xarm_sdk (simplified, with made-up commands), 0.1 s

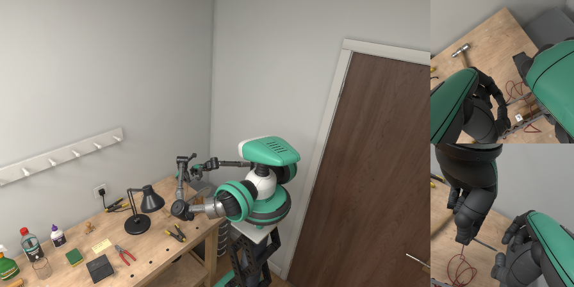R 494 17 258, 17 18 -97, 99 -4 16, 6, tips 18 31 106, 18 63 108, 6 43 74, -10 40 66, -21 39 60. L 496 74 245, -42 -15 -90, -91 6 41, 0, tips 17 -38 106, 19 -51 108, 7 -45 64, -10 -43 57, -22 -41 52. Base. Camera -566 968 1406, 58 -62 -52, -72 -70 3
right.set_servo_cartesian([494.3, 16.8, 257.6, 170.5, -10.6, 89.7])
right.set_gripper_position(57)
right.move_thumb(17.7, 31.4, 106.0)
right.move_index(17.8, 62.8, 107.9)
right.move_middle(6.4, 43.1, 73.7)
right.move_ring(-9.9, 39.9, 65.8)
right.move_little(-21.1, 38.8, 59.6)
left.set_servo_cartesian([496.1, 74.1, 245.4, 155.2, -9.4, -89.3])
left.set_gripper_position(0)
left.move_thumb(17.4, -38.5, 106.3)
left.move_index(19.4, -51.2, 108.3)
left.move_middle(6.9, -44.6, 64.4)
left.move_ring(-9.8, -42.9, 57.0)
left.move_little(-21.6, -40.9, 52.3)
base.move(0.0, 0.0, 0.0)

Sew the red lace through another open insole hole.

right.set_servo_cartesian([485.1, 0.1, 264.6, 174.3, -14.0, 84.9])
right.set_gripper_position(62)
right.move_index(17.8, 62.9, 107.4)
right.move_middle(6.3, 43.2, 73.9)
right.move_ring(-10.0, 40.0, 66.0)
right.move_little(-20.8, 38.8, 59.6)
left.set_servo_cartesian([501.5, 90.8, 246.9, 156.8, -11.2, -95.7])
left.move_thumb(19.3, -48.5, 100.3)
left.move_index(21.3, -41.2, 101.3)
left.move_middle(6.9, -45.3, 62.9)
left.move_ring(-9.8, -43.1, 56.5)
left.move_little(-21.6, -41.8, 51.5)
base.move(-0.1, 0.1, 0.0)
